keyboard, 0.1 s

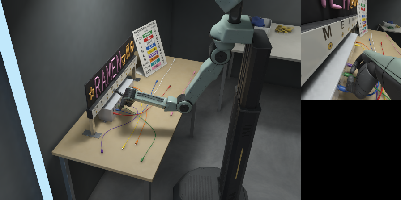R -195 1402 1853, -45 89 10, 38 9 92, 1, tips 22 41 130, 24 69 131, 8 54 76, -14 52 68. Base. Camera 2305, 0 59 81, 100 0 0

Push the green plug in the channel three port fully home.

> d2 r5 w1 middle 0 -1 2 ring 0 -1 2
